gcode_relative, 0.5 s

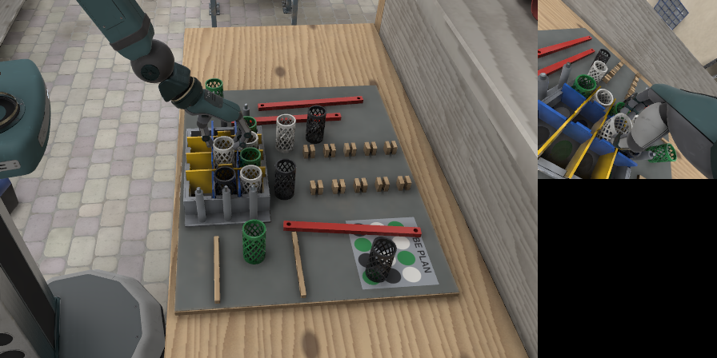R 499 -81 145, 1 1 -100, 97 -24 1, 39, tips 16 19 124, 24 72 125, 7 73 125. Base. Camera 372 -868 843, 19 67 -71, 97 -26 2

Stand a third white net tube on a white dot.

G91 G1 X0.1 Y-0.5 Z-19.5 A0.2 B-0.1 C-0.2 S24.4
